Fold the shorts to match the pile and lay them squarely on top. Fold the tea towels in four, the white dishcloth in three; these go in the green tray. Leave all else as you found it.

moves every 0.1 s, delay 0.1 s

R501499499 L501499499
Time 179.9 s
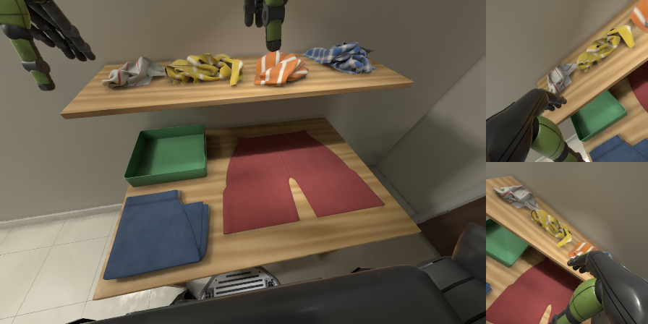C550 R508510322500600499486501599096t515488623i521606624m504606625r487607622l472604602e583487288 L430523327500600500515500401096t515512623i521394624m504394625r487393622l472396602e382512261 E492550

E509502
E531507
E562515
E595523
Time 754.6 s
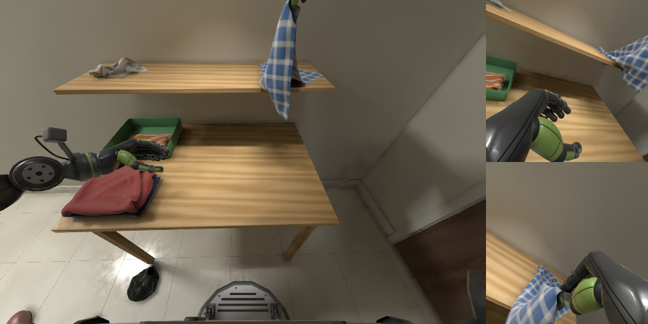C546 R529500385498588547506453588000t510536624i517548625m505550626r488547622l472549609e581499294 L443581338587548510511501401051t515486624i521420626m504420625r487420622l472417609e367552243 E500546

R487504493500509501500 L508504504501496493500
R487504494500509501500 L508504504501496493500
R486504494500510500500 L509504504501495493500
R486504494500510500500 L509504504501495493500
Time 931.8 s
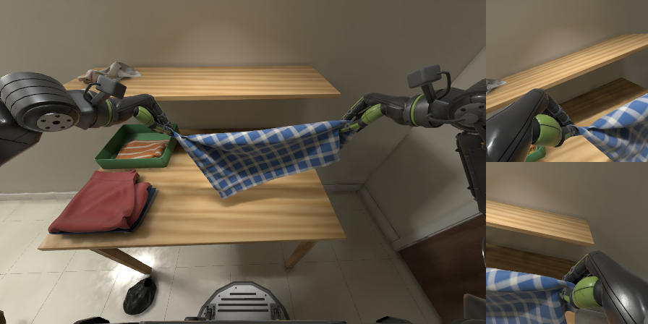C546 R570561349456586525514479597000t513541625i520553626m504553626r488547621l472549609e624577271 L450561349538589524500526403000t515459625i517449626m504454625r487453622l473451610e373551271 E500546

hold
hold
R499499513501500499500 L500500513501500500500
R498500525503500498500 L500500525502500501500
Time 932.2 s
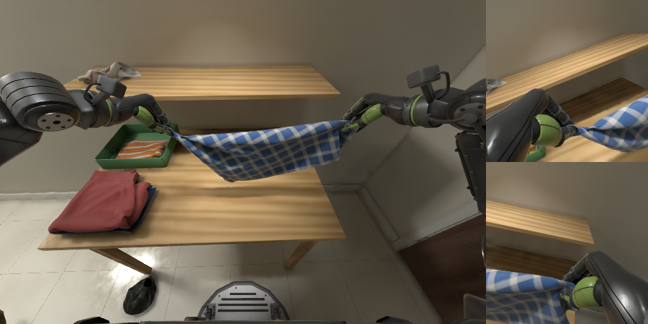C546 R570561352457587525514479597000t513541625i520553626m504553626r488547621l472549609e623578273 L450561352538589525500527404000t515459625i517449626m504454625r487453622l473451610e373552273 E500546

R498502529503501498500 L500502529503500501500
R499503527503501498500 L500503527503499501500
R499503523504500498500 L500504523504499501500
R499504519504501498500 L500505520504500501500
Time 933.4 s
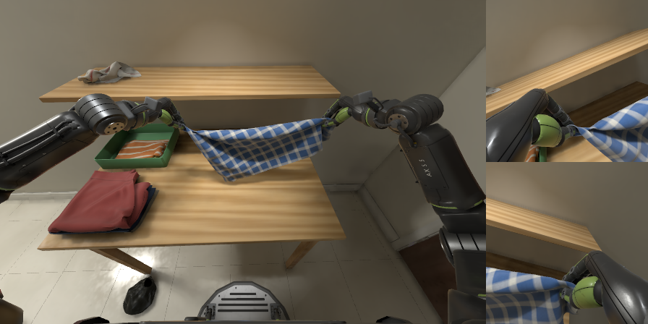C546 R569574371464586537513466593000t513541625i520553626m504553626r488547621l472549609e616584278 L450574371534587535500537407000t515459625i517449626m504454625r487453622l473451610e378558281 E500546

R500522487498500500500 L500520486498500500500
R500519482497500501500 L500516483497500500500
R500518478497500501500e507506480 L500515479497500500500
R501517476497500500500e507505479 L500514477497500500500
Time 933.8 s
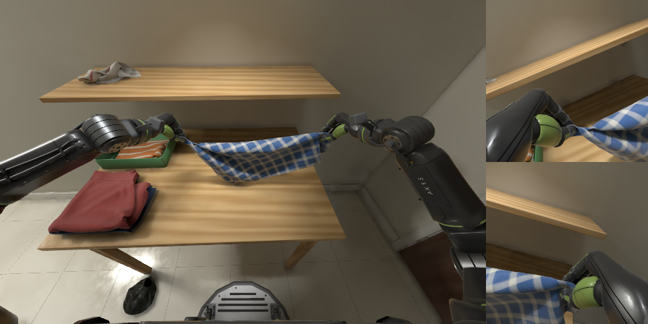C546 R569584363463587534514469594000t513541625i520553626m504553626r488547621l472549609e620588268 L450583364534588532500534406000t515459625i517449626m504454625r487453622l473451610e376560275 E500546

R501519476496500500500 L499515478497500500500
R500519478497500501500 L500515479497500500500
R500520479497500501500 L500516480496500500500
R501520480496500500500 L500516481496500500500
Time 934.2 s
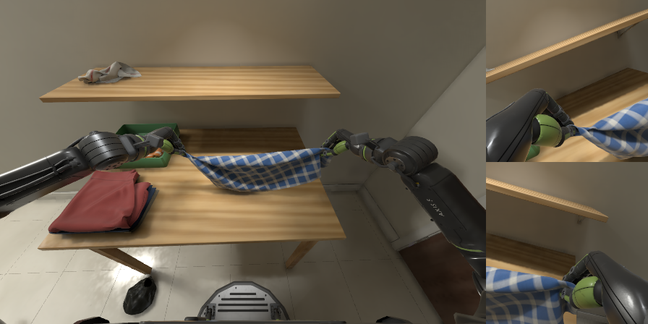C546 R569593354463588530514474596000t513541625i520553626m504553626r488547621l472549609e623589258 L449591355534590528500529404000t515459625i517449626m504454625r487453622l473451610e373561270 E500546

R500520481497500500500 L500516482497500500500
R500520480497500500500 L500516482497501500500
R501520480497500500500 L500515482497501500500
R500520481497500501500e501502480 L500515483497500500500
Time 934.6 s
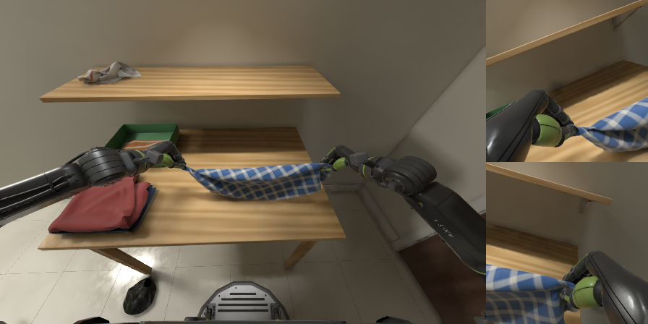C546 R570603345463589525514478597000t513541625i520553626m504553626r488547621l472549609e625588249 L450598347534591523500525403000t515459625i517449626m504454625r487453622l473451610e372561265 E500546

R500520482497500501500e499504481 L500515483497500500500
R500519483497500500500 L500515484497500500500
R500519483497500500500 L500515485497500500500
R500519483 L500514485498500500500
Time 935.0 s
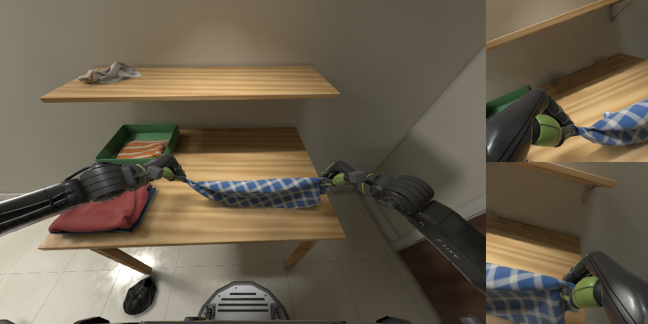C546 R569612337462590521514483598000t513541625i520553626m504553626r488547621l472549609e625590240 L450605340534592519500520402000t515459625i517449626m504454625r487453622l473451610e370562262 E500546

R500518484498500500500 L500513485498500500500
R500517485498500500500 L499513486498500500500
R500516486498500500500 L500513487498500500500
R500516486498500500500 L500513488
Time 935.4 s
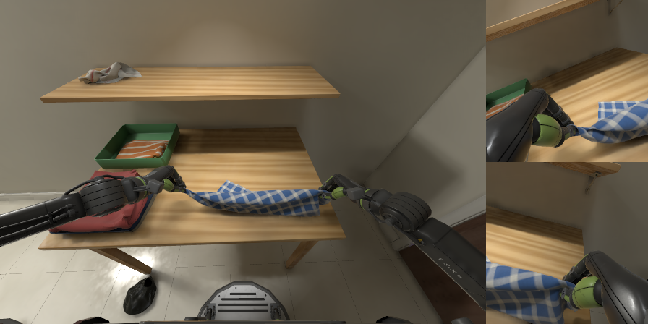C546 R569620331462590519514486598000t513541625i520553626m504553626r488547621l472549609e624591233 L450612334534592517500518402000t515459625i517449626m504454625r487453622l473451610e370562259 E500546

R500516487 L500511489499500500500
R501516487499500500500 L500511488498500500500
R500515488498500500500 L500512488
R500515488498500500500 L500511489498500500500
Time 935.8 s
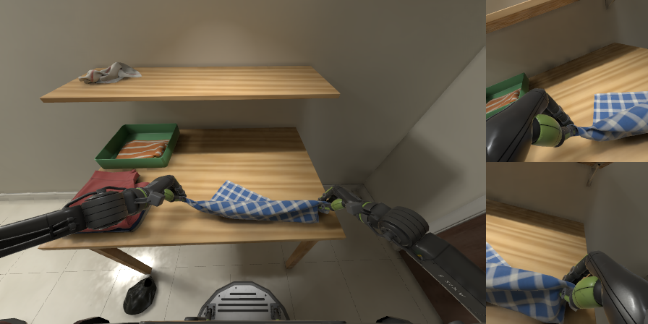C546 R569627325462591517514488598000t513541625i520553626m504554626r488547621l472549609e622592226 L450617329534593515500516401000t515459625i517449626m504454625r487453622l473451610e369563257 E500546

R500515488 L500511490
R501514489499500500500e494504487 L500510491499500500500
R500508494 L500506494
R500502498
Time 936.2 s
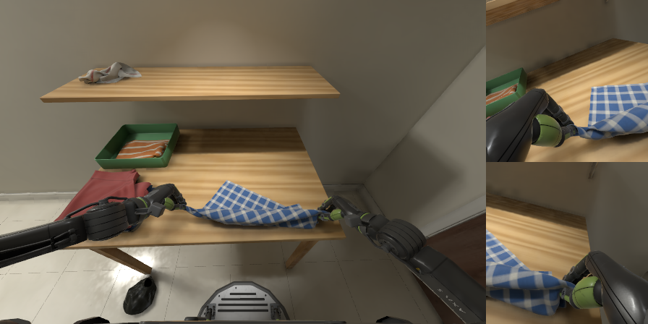C546 R570633321461591516514489598000t513541625i520553626m504554626r488547621l472549609e620593222 L450621325534593513500514401000t515459625i517449626m504454625r487453622l473451610e369563255 E500546

hold
hold
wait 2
R500499501 L500500501
L501500502
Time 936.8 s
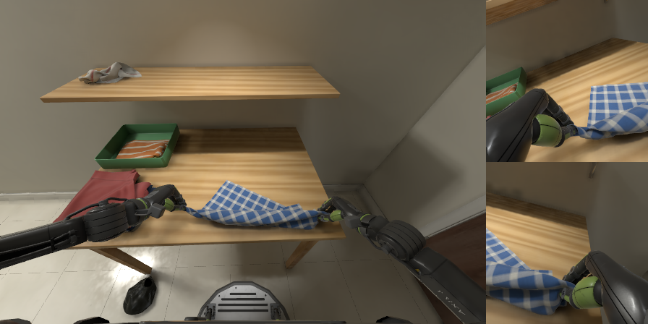C546 R569633321461591516514489598000t513541625i520553626m504554626r488547621l472549609e620593222 L450621325534593513500514401000t515459625i517449626m504454625r487453622l473451610e369563255 E500546

R500500501
hold
hold
hold
R500502500
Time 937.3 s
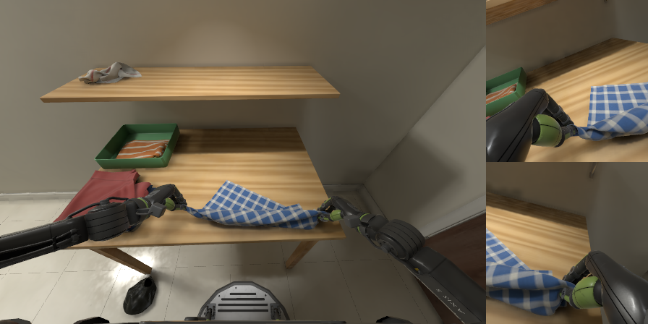C546 R569633321461591516514489598000t513541625i520553626m504554626r488547621l472549609e620593222 L450621326534593513500514401000t515459625i517449626m504454625r487453622l473451610e369563256 E500546

R500504500t504517493i500490496m500497498r499505501l499505501
R500505500t502497498i501507499m500510499r499518502l498513502
R500505500t502479500i501518500m500522500r498530502l500525501
R500505500t501475500i500523500m500518500r500521500l501522499
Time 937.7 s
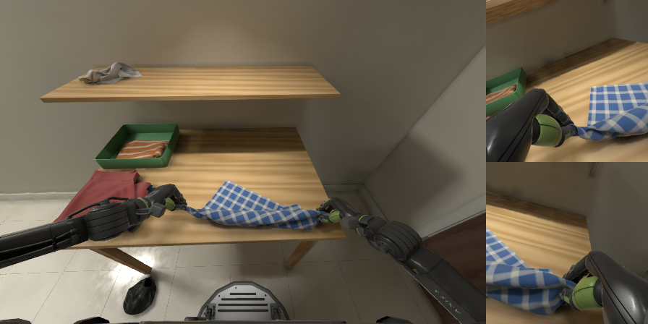C546 R570635321461591515514489598009t515537624i521559626m504563625r486563623l470562611e620594221 L450621325534593513500514401000t515459625i517449626m504454625r487453622l473451610e369563256 E500546

R500504500i500518500m500514500r501509498l502515498
R500502500t500491500i500508499r501504498l502507498
Rt500498500l501504499
Rl500502500
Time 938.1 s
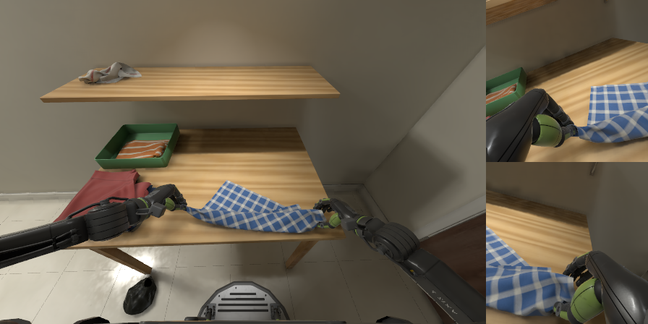C546 R569636321461591516514489598045t515517624i521576625m504577625r487575621l473578609e619595221 L450621325534593513500514401000t515459625i517449626m504454625r487453622l473451610e369563256 E500546

hold
Rm500499500
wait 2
R505487501499499499500
R510475501499498498500
R510471502499498497500
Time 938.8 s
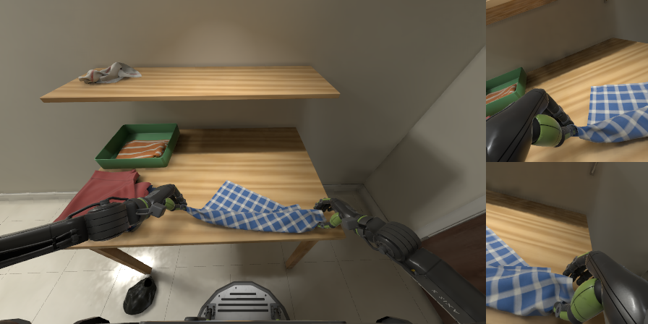C546 R571632321462591515513490599044t515517624i521576625m504576625r487577621l472579609e623590223 L450621325534593513500514401000t515459625i517449626m504454625r487453622l473451610e369563256 E500546

R507473502499498497500
R504479503499497497500
R501485503498496497500
R497490505499495497500
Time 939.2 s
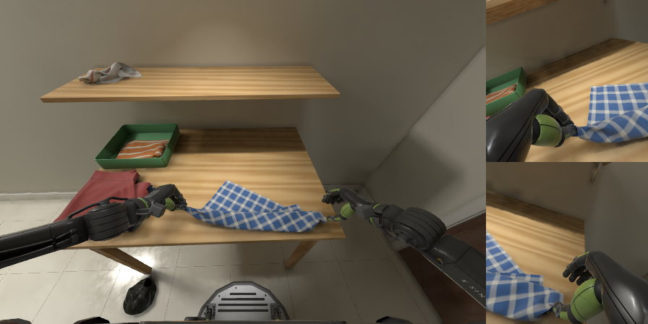C546 R574622322466593512508491599044t515517624i521576625m504576625r487577621l472579609e628581227 L450621326534593513500514401000t515459625i517449626m504454625r487453622l473451610e369563256 E500546

R493493507500493496500
R487495509500491496500
R481495510500491497500e504493528
R477495512501491497500e497511527
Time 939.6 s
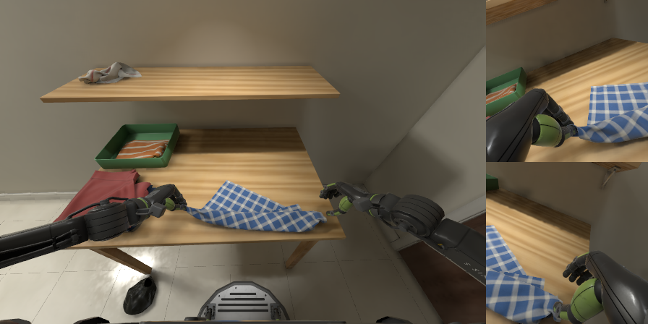C546 R570620325470595507496491600044t515517624i521576625m504576625r487577621l472579609e631576237 L450621325534593513500514401000t515459625i517449626m504454625r487453622l473451610e369563256 E500546

R475496513501491497500e490524528
R470496515500491497500
R464495517500490496500
R459495519501490496500
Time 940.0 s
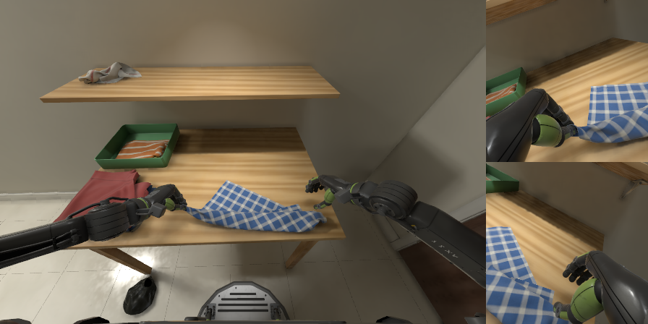C546 R558619331474597503482492598044t515517624i521576625m504576625r487577621l472579609e624589253 L450622325534593513500514401000t515459625i517449626m504454625r487453622l473451610e369563256 E500546

R457495520501489496500
R457496519501489496500
R457496519501489496500e464517544 L500499499
R459497518501489496500e465512539
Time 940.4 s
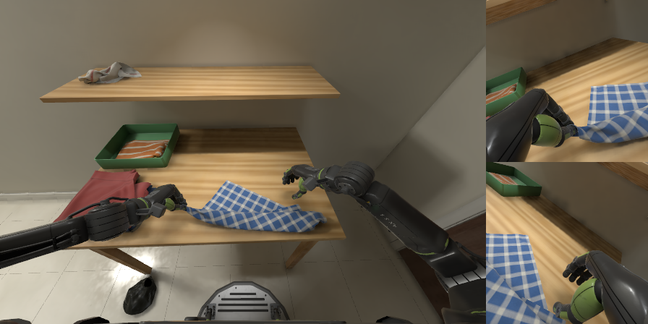C546 R539618340480598500466493594044t515517624i521576625m504576625r487577621l472579609e610599273 L450622325534593513500514401000t515459625i517449626m504454625r487453622l473451610e369563255 E500546

R462498516501489496500e468506535
R465499515501489496500e470502531
R465501515502489497500
R464503515502489497500
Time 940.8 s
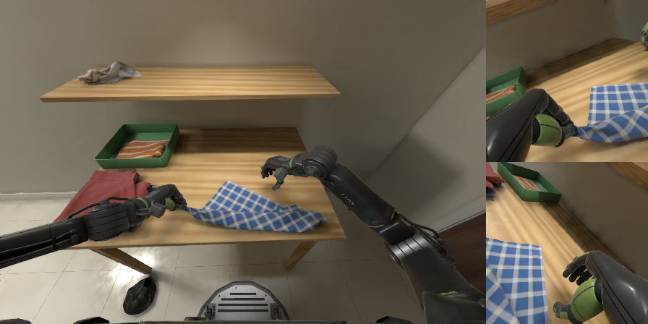C546 R523618347487599498450495586044t515517624i521576625m504576625r487577621l472579609e596600287 L450622325534593513500514401000t515459625i517449626m504454625r487453622l473451610e369563255 E500546

R464505515502489497500e476491525
R465507515502489498500e481485525
R467509514502490498500e481486522
R470511513502490498500e482485521
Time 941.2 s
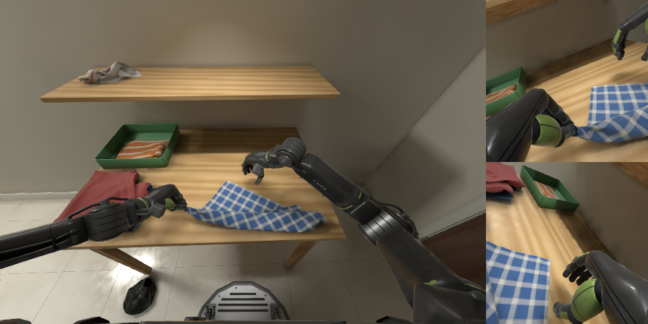C546 R507621355492600498435496576044t515517624i521576625m504576625r487577621l472579609e586595299 L450622325534593513500514401000t515459625i517449626m504454625r487453622l473451610e370563255 E500546

R473511511502491499500e485482519
R478511510502491499500e485486515
R481512508502491498500e484491511
R484513505501492498500e487490510
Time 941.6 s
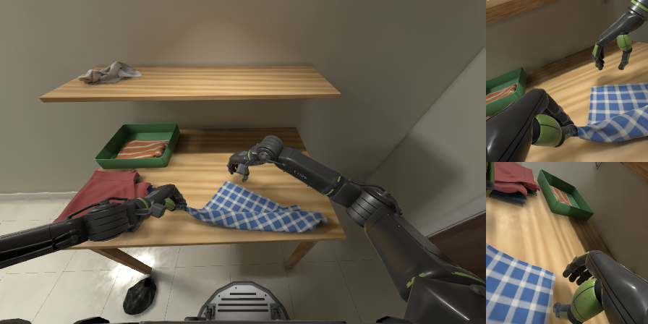C546 R496627360496600499425497566044t515517624i521576625m504576625r487577621l472579609e578589306 L450622325534593513500514401000t515459625i517449626m504454625r487453622l473451610e370563255 E500546

R488513503501493499500e493482512
R493515503501496500500e496484509
R496518503e495494504
R496522501e494500502
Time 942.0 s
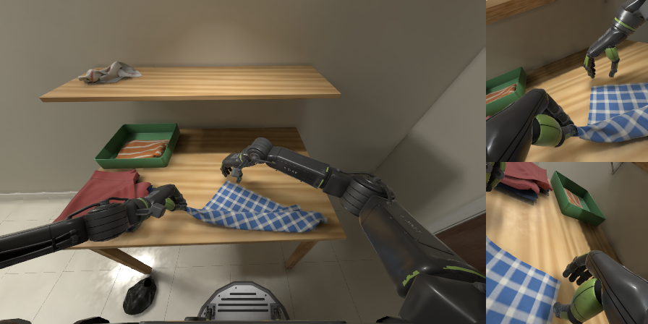C546 R491634362498600499419498559044t515517624i521576625m504576625r487577621l472579609e576584309 L450622325534593513500514401000t515459625i517449626m504454625r487453622l473451610e370563255 E500546

R497525500e494502501
R499517500e496502500
hold
hold
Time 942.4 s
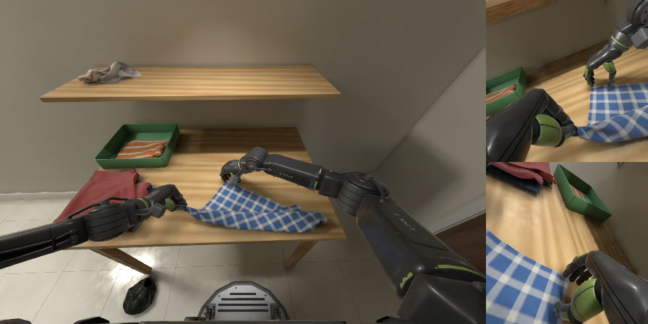C546 R489643362497600499419498559044t515517624i521576625m504576625r487577621l472579609e574584309 L450622325535593513500514401000t515459625i517449626m504454625r487453622l473451610e370563255 E500546

R501499499
hold
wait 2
R501499498
hold
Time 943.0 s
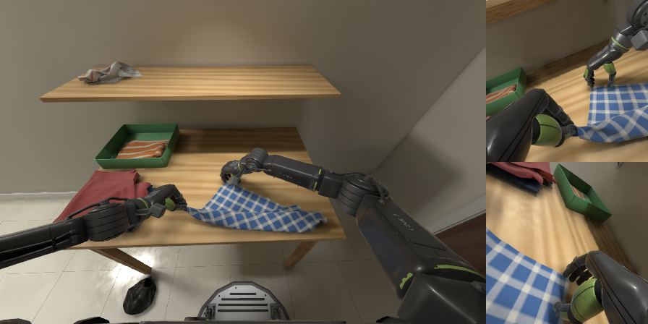C546 R489643362497600500419498559044t515517624i521576625m504576625r487577621l472579609e574584309 L450622325535593513500514401000t515459625i517449626m504454625r487453622l473451610e370563255 E500546

hold
R503500499
R505502500
hold
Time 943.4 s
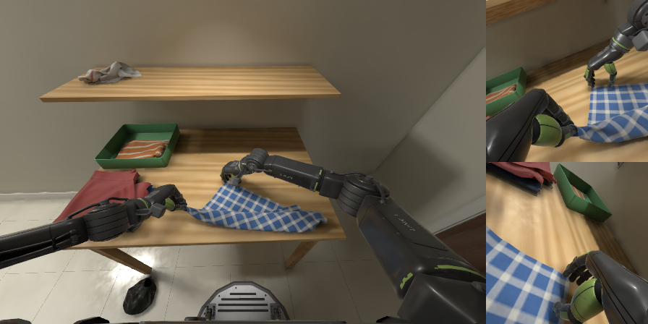C546 R490643362497600500419498559044t515517624i521576625m504576625r487577621l472579609e575584309 L450622325535593513500514401000t515459625i517449626m504454625r487453622l473451610e370563255 E500546

R502500499
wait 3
R501500499
R501501499
R501502499
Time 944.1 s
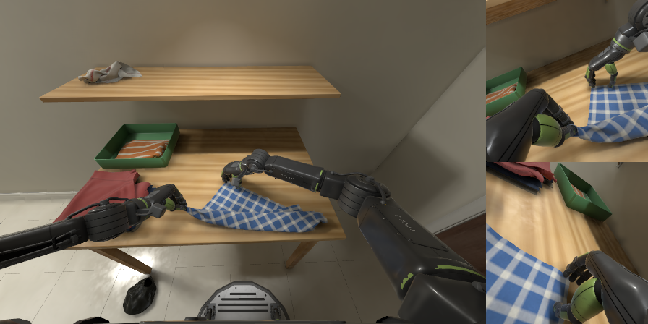C546 R490644362497600500419498559044t515517624i521576625m504576625r487577621l472579609e575585309 L450622325535593513500514401000t515459625i517449626m504454625r487453622l473451610e370563255 E500546

R501502499
R501502499
R501502499
R501502499
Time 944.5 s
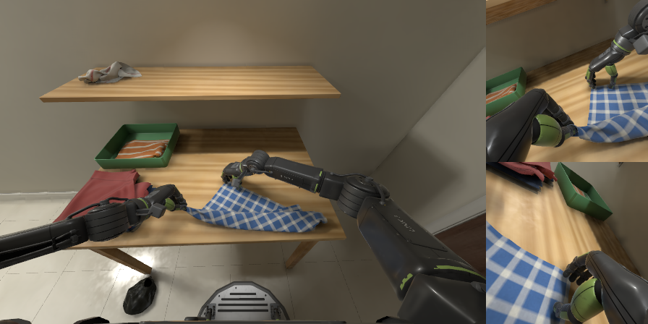C546 R490645362497600500419498559044t515517624i521576625m504576625r487577621l472579609e575585309 L450622325535593513500514401000t515459625i517449626m504454625r487453622l473451610e370563255 E500546

R500502499
R500502499
R501502499
R501502499
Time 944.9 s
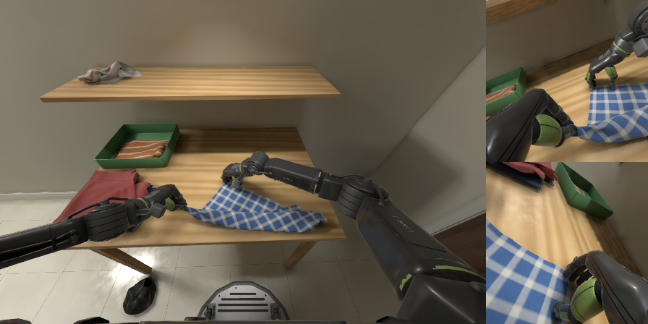C546 R490646362497600500419498559044t515517624i521576625m504576625r487577621l472579609e574586309 L450622325535593513500514401000t515459625i517449626m504454625r487453622l473451610e370563255 E500546

hold
Rt501501500
R501503499
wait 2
R501502499t500505500i500495500m500495500r500495500l500495500
hold
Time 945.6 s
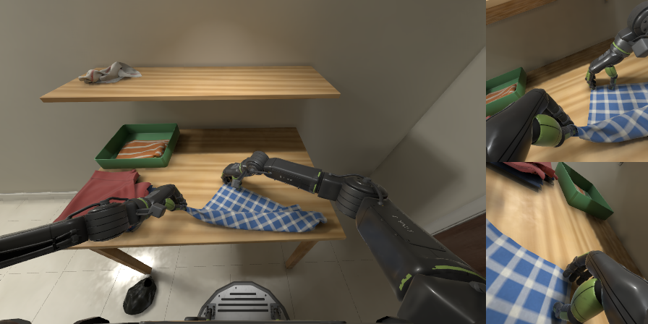C546 R490647362498600499419498559043t515517624i521576625m504575625r487576621l472578609e574586309 L450622325535593513500514401000t515459625i517449626m504454625r487453622l473451610e370563255 E500546

Ri500495500m500495500l500495500
Rt500505500i500495500m500495500r500495500l500495500
Ri500495500m500495500l500495500
Rt501500500i500495500m500495500r500496500l500495500
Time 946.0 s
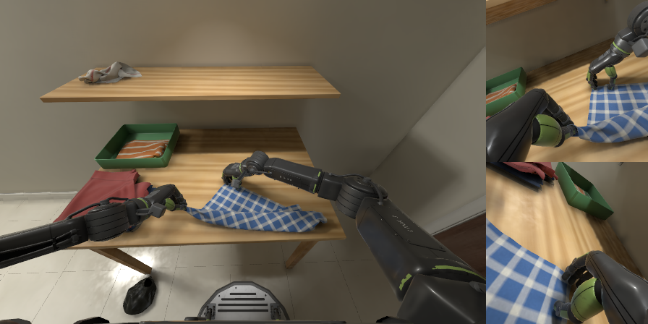C546 R490646362498600499419498559033t515520624i521569625m504568625r487569621l472571609e574586309 L450622325535593513500514401000t515459625i517449626m504454625r487453622l473451610e370563255 E500546

Rt500499500i500495500m500495500r500496500l500495500
Ri500495500m500495500r500496500l500495500
Ri500495500m500495500r500496500l501494500
Ri500495500m500495500r500496500l501494500
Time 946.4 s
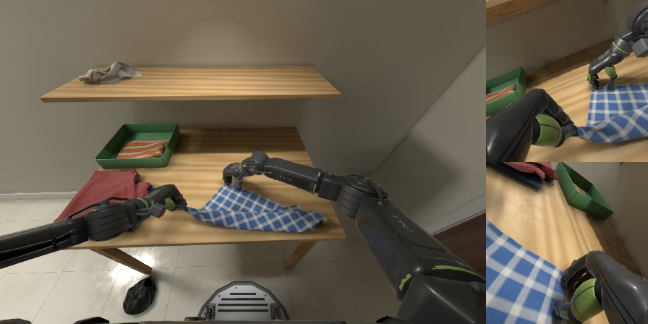C546 R490646363498600500419498559028t515519624i521562625m504562625r487564621l472564609e574586309 L450622325535593513500514401000t515459625i517449626m504454625r487453622l473451610e370563255 E500546

Ri500495500m500495500r500496500l500494500
Ri500495500m500495500r500496500l500495500
Ri500495500m500495500r500495500l500495500
Ri500495500m500495500r500495500l500494500
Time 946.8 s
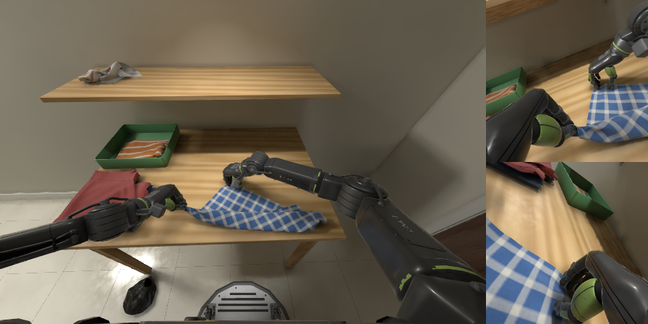C546 R490646362497600500419498559022t515519624i521557626m504556625r487559621l472557609e574586309 L450622325535593513500514401000t515459625i517449626m504454625r487453622l473451610e370563255 E500546

Ri500494500m500495500r500495500l500494500
Ri500494500m500495500r500495500l500494500
R502503499i500494499m500495500r501495500
Rt501509499m500499499r501492500
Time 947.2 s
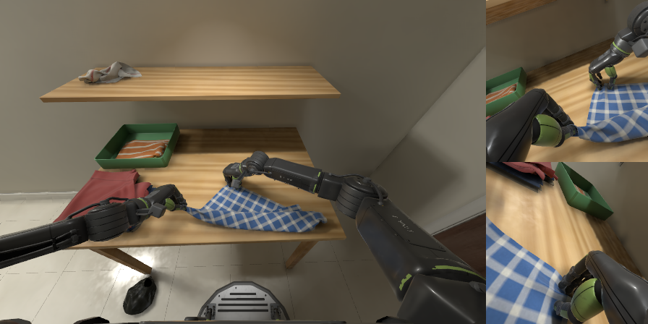C546 R490646363497600500419498559015t515519624i521550625m504549625r487553621l472550610e574586309 L450622325535593513500514401000t515459625i517449626m504454625r487453622l473451610e370563255 E500546

Rt501520497i499493497m500497498
Rt502529493i499489495m500495497r500496500l500499500
R501502499t502527492i498488494m501493497
Rm501494498
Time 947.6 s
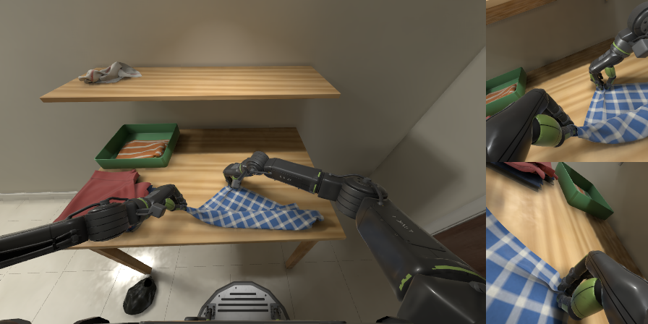C546 R490647363497600500419498559000t516531623i523545624m504547624r488547622l472549610e574586309 L450622325534593513500514401000t515459625i517449626m504454625r487453622l473451610e370563255 E500546

Rt502522492m501493498
R501502498t502523492
Rt502524492m500493497
hold
R501503498t501525491
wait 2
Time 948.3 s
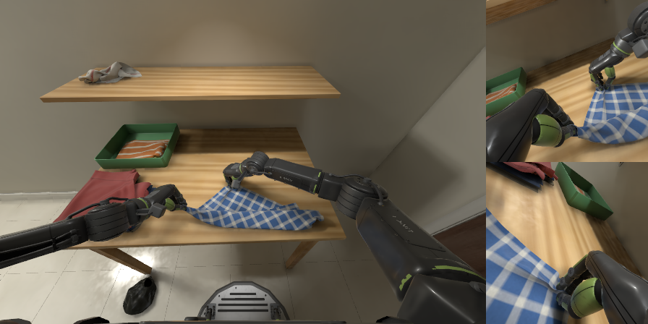C546 R490647363497600500419498559000t516532624i524545624m504546625r488547622l472549609e574586309 L450622325535593513500514401000t515459625i517449626m504454625r487453622l473451610e370563255 E500546

hold
hold
R501502499
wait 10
R503498497500501500500e503491504 L501497499
R504492496500502500500e507490503 L501495499
R505487497500503501500e508494501 L501494500
R505484496500504501500 L502494499
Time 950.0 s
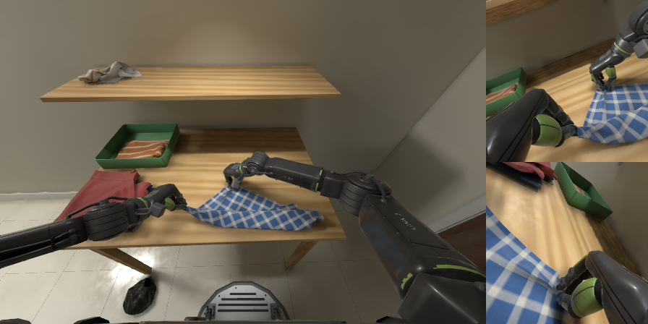C546 R491645362497600500421498561000t516532624i524545624m504547625r488547622l472549609e577583309 L450620325535593513500514401000t515459625i517449626m504454625r487453622l473451610e370563255 E500546

R505483496500504501500 L502493499
R505483496500504501500 L501493500
R504485496499503501500t502525491 L501494500
R504488497499503501500 L501495499
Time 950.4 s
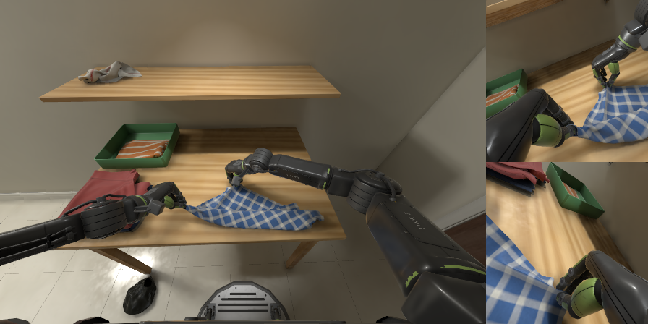C546 R493638360496600500424497565000t516532624i524545624m504547625r488547622l472549609e580580309 L450618325534593513500514401000t515459625i517449626m504454625r487453622l473451610e369562255 E500546

R503493498
R501497499
hold
L501499499
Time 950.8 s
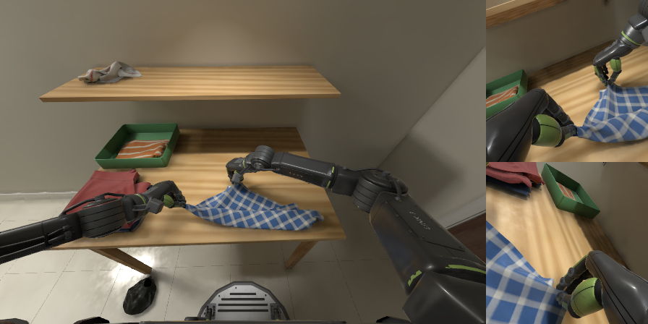C546 R493635360495600499426497567000t516532624i524545624m504547626r488547622l472549609e581580309 L450617325535593513500514401000t515459625i517449626m504454625r487453622l473451610e369562255 E500546

hold
hold
L502498499
L502498498
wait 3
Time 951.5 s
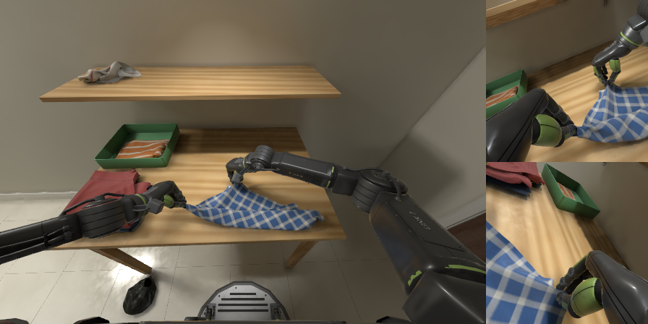C546 R493635360495600499426497567000t516532624i524545624m504547626r488547622l472549609e581580309 L451617325535593513500514401000t515459625i517449626m504454625r487453622l473451610e369562255 E500546

hold
L501499499
R502498499
R507492497500502501500 L502494503
R514486494500505501500 L503489507499500501500
R518483493500507501500 L504487508
R518482493500507501500 L504486508
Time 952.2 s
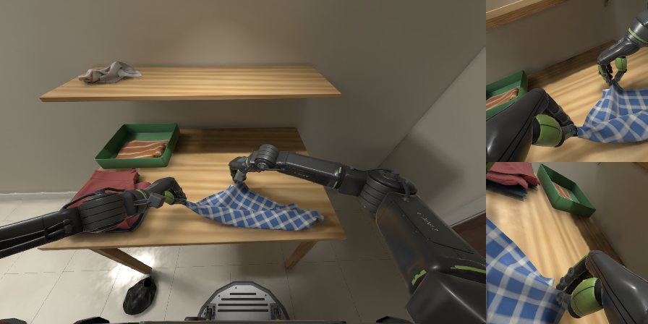C546 R498631358494600500430496572000t516532624i524545624m504547626r488547622l472549609e587578308 L451614328534593512500513401000t515459625i517449626m504454625r487453622l473451610e370562257 E500546

R518481493500507501500 L503485509499500501500
R517481493500507501500 L503484509e502496511
R517480493500507501500 L503483508
R517479492499507502500 L504483508499500501500
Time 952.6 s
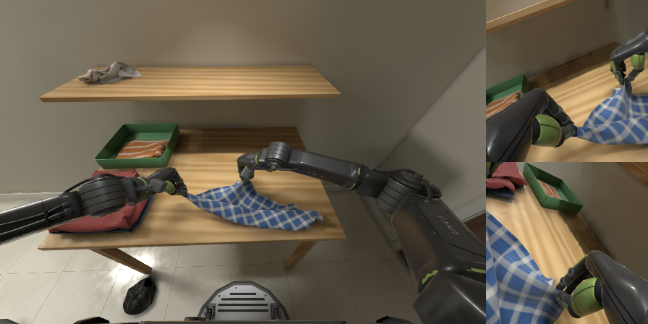C546 R505623355492600501439494579000t516532624i524545624m504547626r488547622l472549609e594575305 L452607332533594511500512401000t515459625i517449626m504454625r487453622l473451610e371561261 E500546

R517479492499508502500 L505482507
R518478492499508501500 L504481507
R517476492500508501500 L504480507499500501500
R517475491500508501500 L504478506
